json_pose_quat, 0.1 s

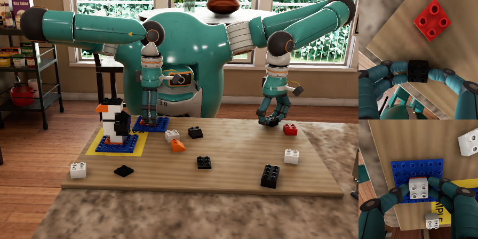R 360 -70 43, 3 -2 -100, 99 -11 3, 32, tips 0 -24 144, 12 25 146, -12 25 146. L 359 286 19, -1 0 -100, 65 -76 0, 31, tips 0 24 129, 12 -24 130, -12 -24 130. Base. Camera 1361 -26 438, -93 3 -38, 3 100 1
{"right": {"position": [0.360, -0.070, 0.043], "rotation": [0.016, 0.746, 0.665, 0.005], "gripper": 0.032, "thumb": [0.000, -0.024, 0.144], "index": [0.012, 0.025, 0.146], "middle": [-0.012, 0.025, 0.146]}, "left": {"position": [0.359, 0.286, 0.019], "rotation": [0.001, 0.937, 0.348, -0.005], "gripper": 0.031, "thumb": [0.000, 0.024, 0.129], "index": [0.012, -0.024, 0.130], "middle": [-0.012, -0.024, 0.130]}, "base": [0.000, 0.000, 0.000]}

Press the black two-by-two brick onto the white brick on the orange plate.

{"right": {"position": [0.360, -0.070, 0.050], "gripper": 0.034, "thumb": [0.000, -0.025, 0.144], "index": [0.012, 0.026, 0.146], "middle": [-0.012, 0.027, 0.146]}, "left": {"position": [0.359, 0.286, 0.018], "gripper": 0.020, "thumb": [0.000, 0.018, 0.126], "index": [0.012, -0.016, 0.127], "middle": [-0.012, -0.016, 0.127]}}
